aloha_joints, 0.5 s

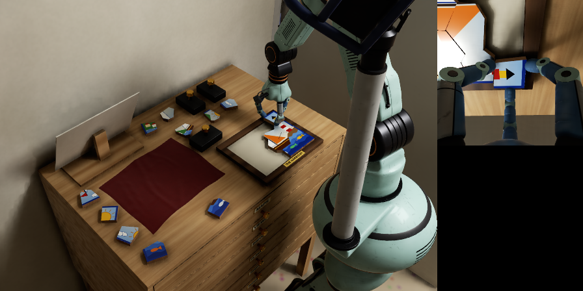R joints 12 23 125 2 28 19, 382 -80 38, 0 0 -100, 85 -53 0, 48, tips 0 -32 147, 28 16 146, -27 16 146. Torso joints 314. Base. Camera -338 895 1027, 52 -51 -69, -70 -71 0
[0.203, 0.398, 2.178, 0.036, 0.489, 0.328, 0.33, 0.000, -0.032, 0.147, 0.028, 0.016, 0.146, -0.027, 0.016, 0.146, 0.314, 0.000, 0.000, 0.000]

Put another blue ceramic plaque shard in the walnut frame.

[0.201, 0.398, 2.189, 0.036, 0.478, 0.329, 0.23, 0.000, -0.030, 0.146, 0.027, 0.014, 0.146, -0.026, 0.015, 0.146, 0.314, 0.000, 0.000, 0.000]
